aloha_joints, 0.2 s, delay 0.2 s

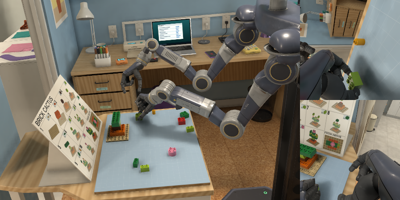R joints 10 43 6 79 28 -88 2, 619 -199 958, 0 48 -87, 100 1 0, 35, tips 15 12 124, 15 81 125, 7 43 74, -10 40 66, -21 39 59. L joints -29 34 2 74 18 -59 -78, 589 -101 873, 64 2 -77, -2 100 0, 16, tips 15 -24 124, 16 -66 125, 6 -43 72, -10 -40 64, -21 -40 58. Torso joints 571. Base. Camera 518 1197 1606, 1 -89 -45, -100 3 -8
[-0.505, 0.595, 0.033, 1.288, 0.317, -1.030, -1.363, 0.16, 0.015, -0.024, 0.124, 0.016, -0.066, 0.125, 0.006, -0.043, 0.072, -0.010, -0.040, 0.064, -0.021, -0.040, 0.058, 0.171, 0.757, 0.102, 1.373, 0.494, -1.543, 0.038, 0.37, 0.015, 0.012, 0.124, 0.015, 0.081, 0.125, 0.007, 0.043, 0.074, -0.010, 0.040, 0.066, -0.021, 0.039, 0.059, 0.571, 0.000, 0.000, 0.000]

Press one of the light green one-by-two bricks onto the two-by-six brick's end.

[-0.405, 0.741, 0.049, 1.285, 0.380, -1.208, -1.424, 0.01, 0.016, -0.037, 0.122, 0.017, -0.054, 0.122, 0.006, -0.043, 0.068, -0.010, -0.040, 0.060, -0.020, -0.040, 0.055, 0.155, 0.721, 0.096, 1.431, 0.487, -1.554, 0.058, 0.37, 0.015, 0.012, 0.124, 0.015, 0.081, 0.125, 0.007, 0.043, 0.074, -0.010, 0.040, 0.066, -0.021, 0.039, 0.059, 0.571, 0.000, 0.000, 0.000]
